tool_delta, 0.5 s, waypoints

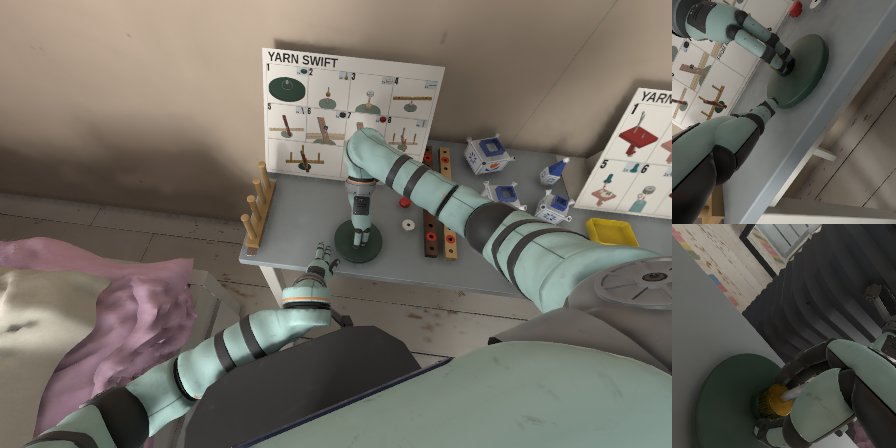R 80 630 333, -1 100 0, -6 0 -100, 37, tips 13 15 104, 18 64 106, 3 64 105. L -22 650 215, -14 99 3, -19 0 -98, 25, tips 46 -87 63, 22 -121 81, 4 -129 85. Base. Camera 671, 3 87 49, 100 -4 0

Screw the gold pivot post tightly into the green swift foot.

R499500500500501453492t500502500i500498500m500497500 L500500500500500500499i500499499m500500500 B500500500
